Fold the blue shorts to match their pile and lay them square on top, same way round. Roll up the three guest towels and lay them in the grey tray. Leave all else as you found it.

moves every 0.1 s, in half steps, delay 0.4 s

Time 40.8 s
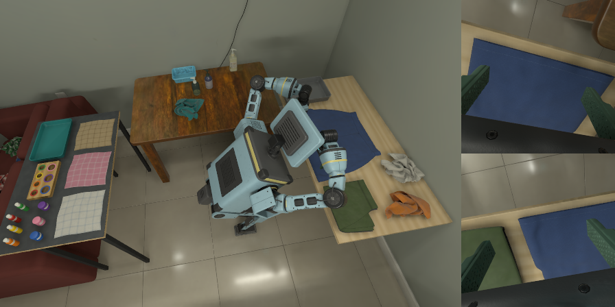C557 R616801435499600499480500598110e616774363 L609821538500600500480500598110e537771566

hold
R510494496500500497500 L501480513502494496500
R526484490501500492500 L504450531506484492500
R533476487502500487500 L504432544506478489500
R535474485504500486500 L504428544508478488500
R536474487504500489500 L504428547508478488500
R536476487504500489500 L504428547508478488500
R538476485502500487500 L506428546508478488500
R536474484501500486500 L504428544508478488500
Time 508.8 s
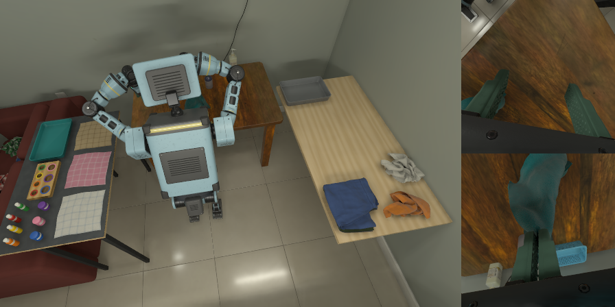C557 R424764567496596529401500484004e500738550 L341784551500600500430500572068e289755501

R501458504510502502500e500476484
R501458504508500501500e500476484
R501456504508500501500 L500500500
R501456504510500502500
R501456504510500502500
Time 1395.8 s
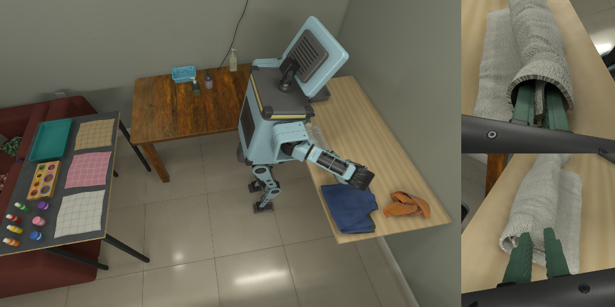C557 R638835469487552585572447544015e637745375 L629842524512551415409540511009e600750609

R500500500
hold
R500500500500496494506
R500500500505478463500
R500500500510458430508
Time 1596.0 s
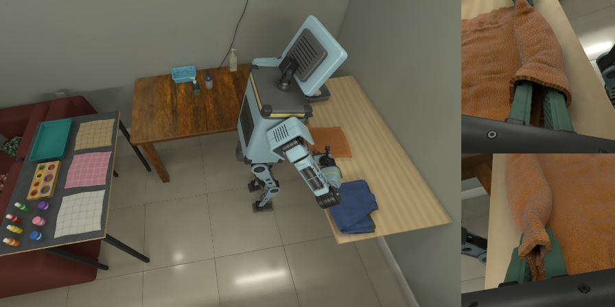C557 R631846479488554583599500514013e611782368 L625841524512551415411543513014e600750612

L496490522502508487503
L496490522502508487500
L497490524502508487500
L497490521502508487500
L497490518501508489500
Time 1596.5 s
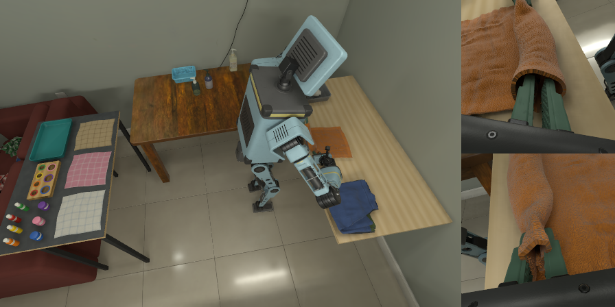C557 R631846479488554583599500514013e611782368 L624839529512551415413546516012e598746614

L497492518502506490500
L499494517501506492500
L498494513501504492500
L498496510500502494500
hold
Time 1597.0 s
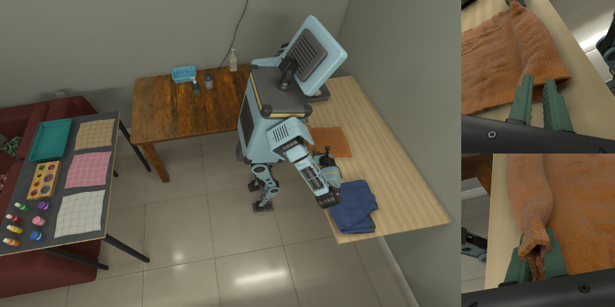C557 R631846479488554583599500514013e611782368 L623836535512551415420556523014e592744618

hold
hold
L500500500505524463507e485512508
L500500500510546427513
L500500500512552414500
L500498500511552413506e468524512
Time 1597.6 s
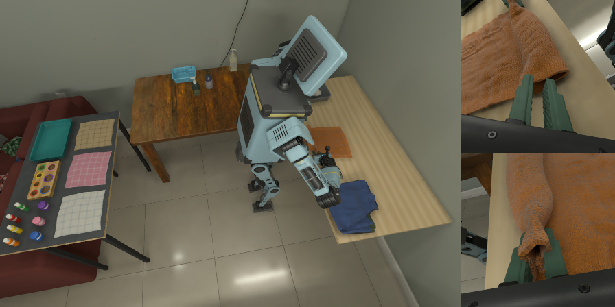C557 R631846479488554583599500514013e611782368 L623835538512551415424560525014e589744620

L500500500512552414500e461532513
L500502500512552414506
L500500500511552416500
L501500501511552416506
L500500500512552414500
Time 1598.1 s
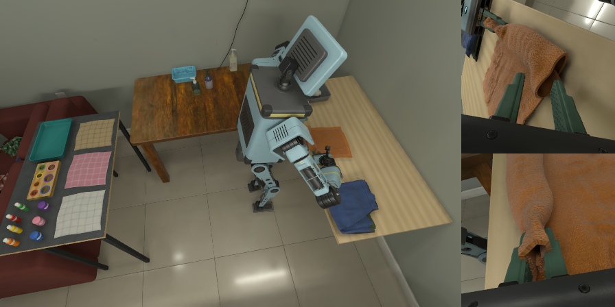C557 R631845479488555583599500514013e611782368 L623835538512551415484586549032e582748622

L500500500511552413507
L500500500511552416500
L500500500512552414506
L500500500511552413500
L499500499512552414506
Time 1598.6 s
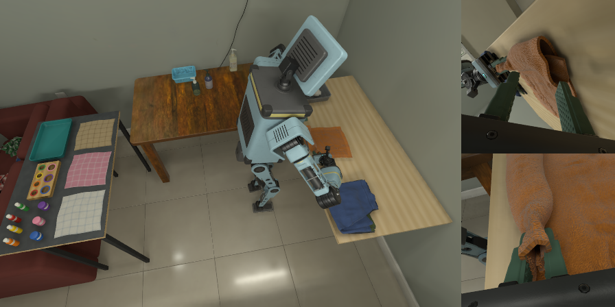C557 R631846479488554583599500514013e611782368 L623835538512552415578548540050e574756625

L500500500512554414500
L500500500511554413506
L500500500510552414500
L500500500511552416506
L500500500512552414500
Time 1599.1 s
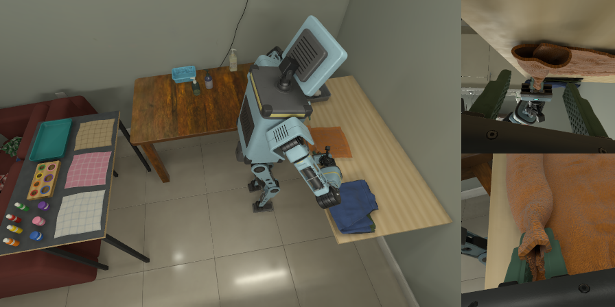C557 R631846479488554583599500514013e611782368 L623835538512552415597476499063e570760625

L500500500511552413506
L500500500511552413500
L500500500512552414507e493506498
L500500500512552414500
L501500499511554413506
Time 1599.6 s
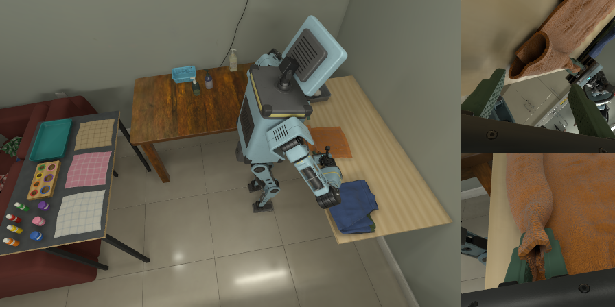C557 R631846479488554583599500514013e611782368 L623835538511552415537419456075e566764625

L499502499512554414500
L500500500511548421500
L500500500506530452500
L500500500501510483500
hold
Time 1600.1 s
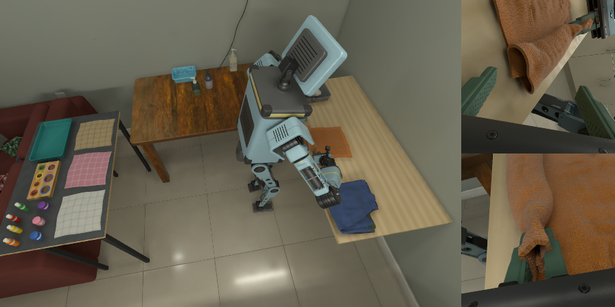C557 R631846479488554583599500514013e611782368 L623835538512551415444432451094e563767624

L500502500500500500500
hold
L500500497
L502500493502502496500
L504500486502506490500
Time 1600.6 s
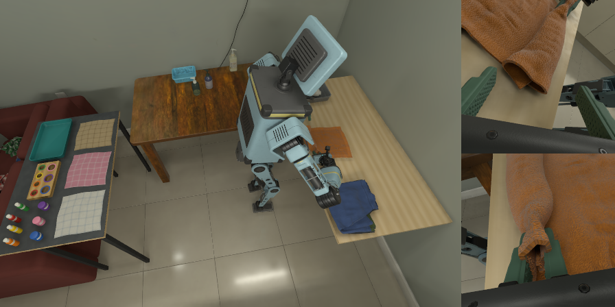C557 R631846479488554583599500514013e611782368 L623835538512551415414462465094e562769624

L504500483502508487500
L505500482502508487500
L506500479504510486500
L507502478504510483500
L507502478503510482500
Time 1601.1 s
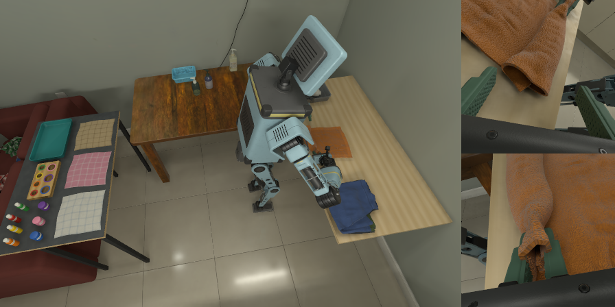C557 R631846479488555583599500514013e611782368 L623835536512552415412466467094e562769623

L506504479503512482500
L506504479503512482500
L506504479504512480500
L504504478504512480500e517504493
L503506479504510483500e517504493
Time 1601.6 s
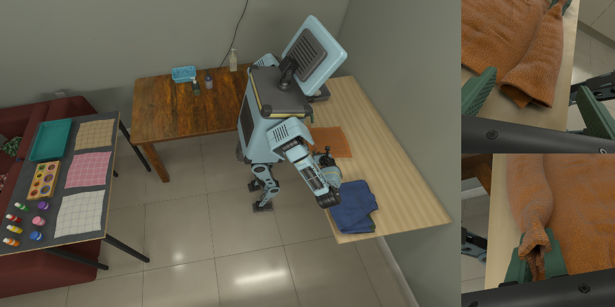C557 R631846479488554583599500514013e611782368 L625835531512552416405480475094e565772621

L503510482503506492500
L503516482
L503520482501500499500
L501524483503500500500
L501522489
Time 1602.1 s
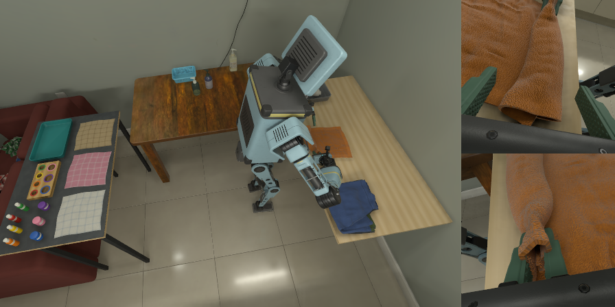C557 R631846479488554583599500514013e611782368 L626837525512553416401498485094e569774619

L503520495
L500520497
L500516497
L500510497
hold
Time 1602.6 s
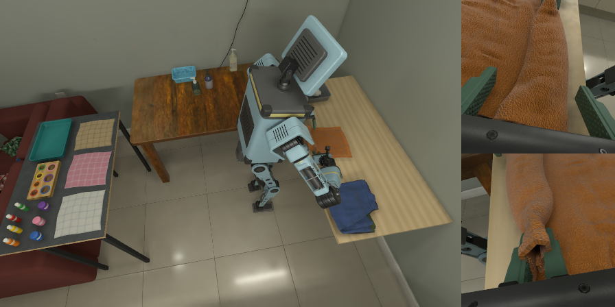C557 R631846479488554583599500514013e611782368 L627842520511555417401500486094e572778616

hold
hold
L500500500500500500488
hold
hold
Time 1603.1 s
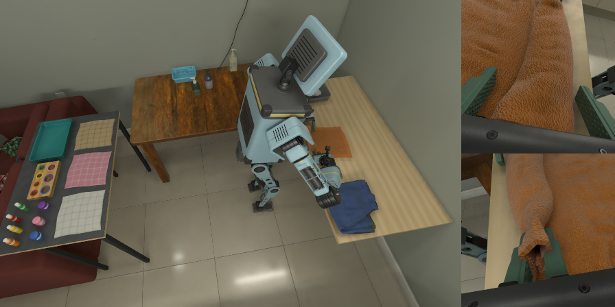C557 R631846479488554583599500514013e611782368 L627845519511555417401500486094e573780614

hold
L500500500500500500488
hold
hold
hold
hold
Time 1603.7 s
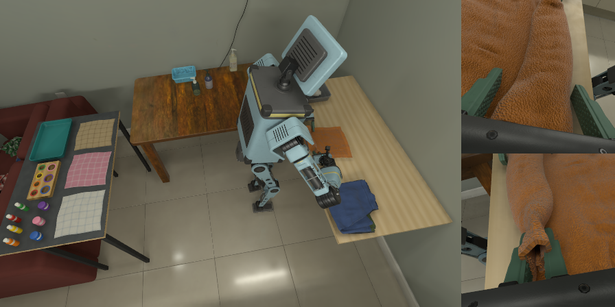C557 R631846479488554583599500514013e611782368 L627845519511555417401500486082e573780614

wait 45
L500500500500500500490
L500500500500500500490
L500500500500500500490
hold
hold
hold
L500500500500500500490
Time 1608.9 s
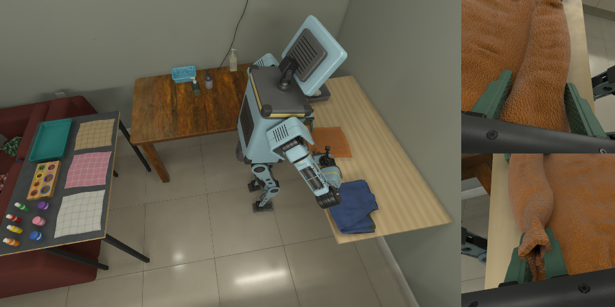C557 R631846479488554583599500514013e611782368 L627845519511555417401500486061e573780614

hold
L500500500500500500497
hold
hold
hold
L500500500500500500490
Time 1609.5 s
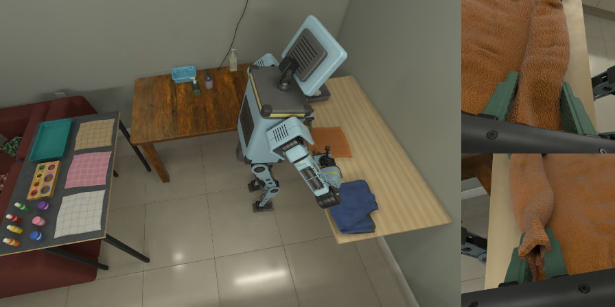C557 R631846479488554583599500514013e611782368 L627845519511555417401500486047e573780614

hold
hold
hold
L501500501500500500490
L501500501500500500490
L500500500500500500497
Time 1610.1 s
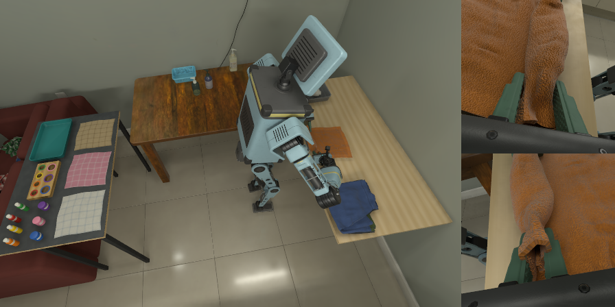C557 R631846479488554583599500514013e611782368 L627845519511555417401500486034e573780614

hold
hold
hold
L500500500500500500490
L500500500500500500490
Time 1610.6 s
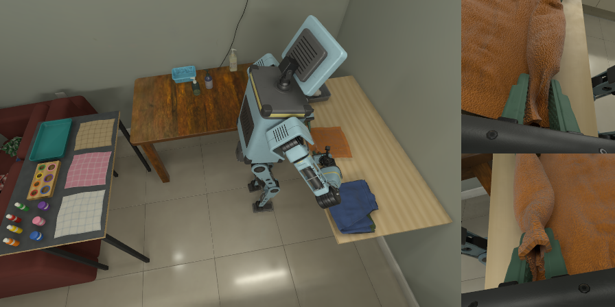C557 R631846479488554583599500514013e611782368 L627845520511554417401500486023e573780615

L500500500500500500491
L500500500500500500491
L501500501500500500494
L501502501500500500494
L500502500500498500494
hold
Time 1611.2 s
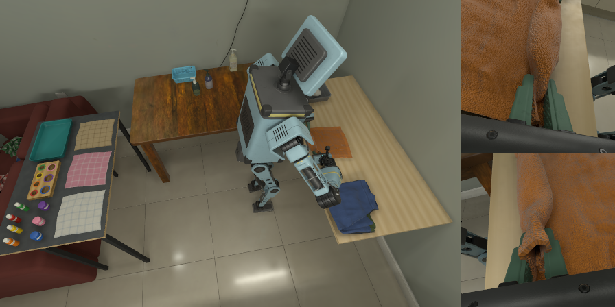C557 R631846479488554583599500514013e611782368 L627845520511554417401500487013e573780615

hold
hold
R500490500501500501500 L500490500
R500480500 L497480500499500499500
R503474500503500500500 L497474500
R501472501503500500500 L499474501497500500500
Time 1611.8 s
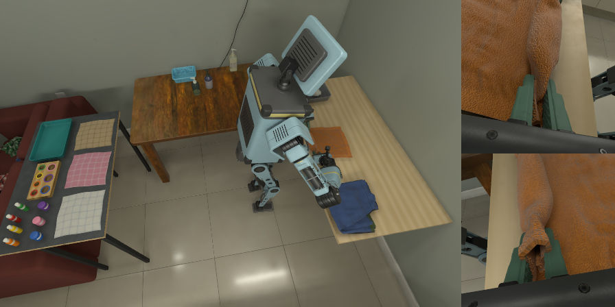C557 R631846479488554583599500514013e611782368 L627845520511554417401500486012e572780615

R503472500504500502500 L500472500494500500500
R503472500504500502500 L500472500494498500500
R504472502508502503500 L500472500491496505500
R504470502512502505500 L501470499487494512500
R504468502512502505500 L501468499485494513500
